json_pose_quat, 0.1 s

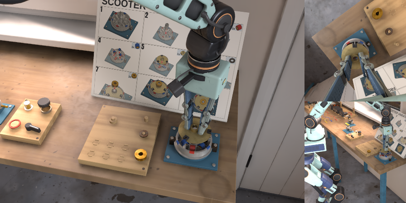R 540 -208 863, 0 -1 -100, -6 100 -1, 23. Camera 86 -389 1415, 59 40 -71, 55 -84 -1
{"arm": {"position": [0.540, -0.208, 0.863], "rotation": [0.001, 0.030, -1.000, 0.003], "gripper": 0.023}}

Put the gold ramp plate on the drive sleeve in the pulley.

{"arm": {"position": [0.540, -0.208, 0.860], "gripper": 0.015}}
